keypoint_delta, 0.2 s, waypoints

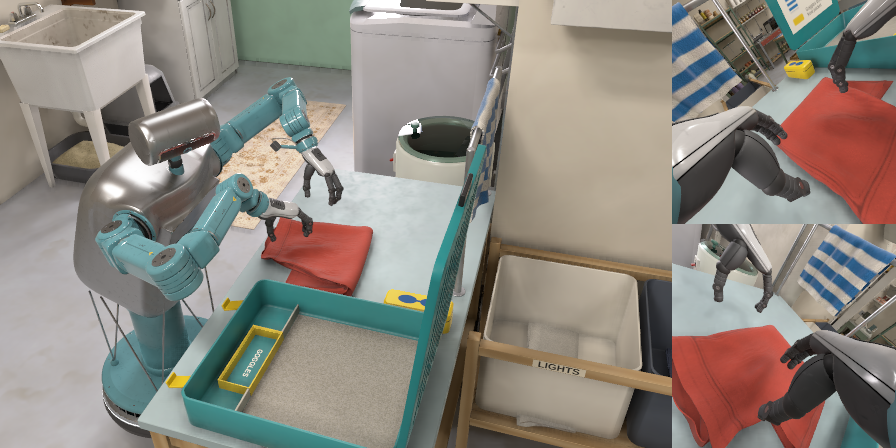R -159 993 1378, 7 98 17, 98 -10 19, 70, tips 15 4 125, 21 89 125, 4 89 125. L -81 988 1543, -7 98 -18, -82 4 57, 70, tips 15 -4 124, 21 -89 125, 4 -89 125. Base. Camera 1893, -2 57 82, 100 4 0

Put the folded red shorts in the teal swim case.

R515504498494498511506502491t500500500i500499500m500501500 L499507481503500497496500502t500500500i500500500m500500500 B500500500
